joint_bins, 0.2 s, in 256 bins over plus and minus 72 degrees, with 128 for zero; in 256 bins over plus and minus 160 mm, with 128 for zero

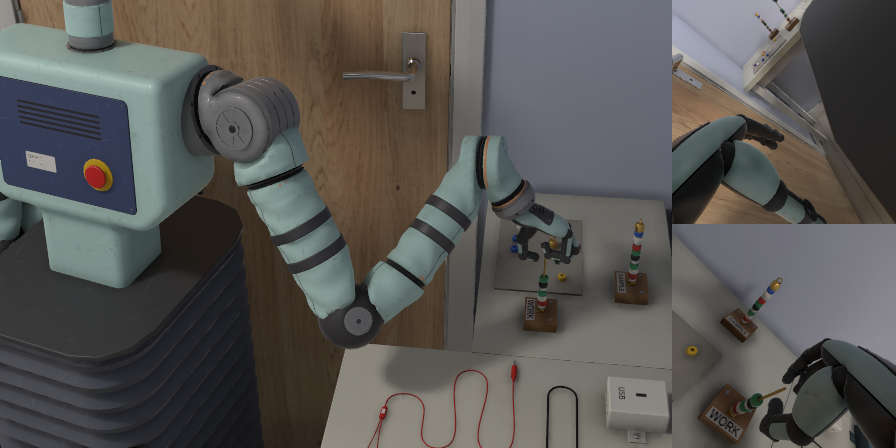R joints -8 27 47 122 52 -126 86, 237 -609 111, 0 -1 -100, 20 -98 1, 11, tips 15 22 90, 14 56 92, 5 37 61. L joints -8 -2 -24 144 67 -130 11, 249 60 81, 0 0 -100, -42 91 0, 81, tips 13 10 103, 18 -89 104, 3 -90 105. Torso joints 254. Base. Camera -1062 -901 1102, 74 36 -57, 42 -91 -4

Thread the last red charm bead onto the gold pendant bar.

132 130 131 129 134 119 129 37 128 128 128 128 128 128 128 128 129 128 128 128 128 128 128 128 255 128 128 128 128 128 128 128 128 128 128 128 128 128
